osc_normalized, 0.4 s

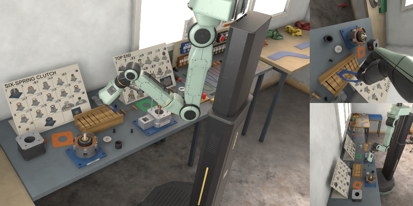R 460 152 211, 53 -44 -73, 25 90 -36, 0, tips 19 46 148, 22 63 150, 8 54 76, -14 51 67. Base. Camera -424 1201 1178, 41 -71 -58, -84 -54 8

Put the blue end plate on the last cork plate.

[-0.091, 0.365, -0.035, -0.377, -0.010, 0.085, 0.99, 0.007, -0.003, 0.005, 0.000, 0.000, 0.000, 0.000, 0.000, 0.000, 0.000, 0.006, 0.001, 0.000, 0.000, 0.000]
